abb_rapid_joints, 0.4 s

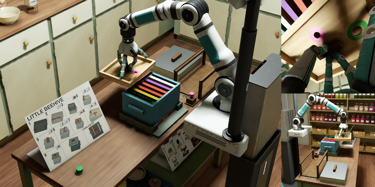R joints 1 31 89 0 59 -6, 650 -13 229, 1 -1 -100, 100 8 1, 15, tips 0 -12 149, 115 -37 127, 8 15 149, -8 15 149, -111 -36 130. Torso joints 690. Base. Camera -608 1546 1488, 49 -65 -58, -80 -60 0
MoveAbsJ [1.3,31.2,88.8,-0.3,59.5,-5.6], vmax, fine, tool0;
g_MoveTo 14.8;
Set_thumb [0.0,-11.5,149.2];
Set_index [115.1,-37.3,126.8];
Set_middle [8.4,15.2,148.6];
Set_ring [-7.9,15.5,148.6];
Set_little [-111.2,-36.2,129.5];
Set_torso [690.5];
Set_base [0.0,0.0,0.0];

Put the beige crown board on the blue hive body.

MoveAbsJ [0.8,16.2,109.3,-0.6,53.2,-2.2], vmax, fine, tool0;
g_MoveTo 0.3;
Set_thumb [0.0,4.3,140.7];
Set_index [118.8,-38.6,122.0];
Set_middle [4.8,4.7,143.8];
Set_ring [-3.9,4.2,143.1];
Set_little [-111.3,-36.3,129.3];
Set_base [0.0,-0.1,0.0];
